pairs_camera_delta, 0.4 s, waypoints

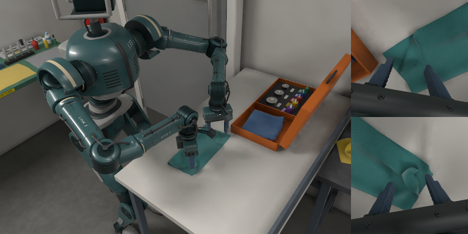R 56 160 1145, 8 78 62, 13 61 -78, 60. L 175 59 1254, 8 77 63, -99 15 -6, 60. Base. Camera 879, -9 -78 -62

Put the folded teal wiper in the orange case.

R: position x=-10 y=-37 z=-41 rotation rx=+0.0 ry=+0.5 rz=+0.3 | L: position x=-12 y=-40 z=-38 rotation rx=-0.4 ry=-2.2 rz=-1.9 grip=+10 | base forward=+0 left=+0 turn_left=+0.0
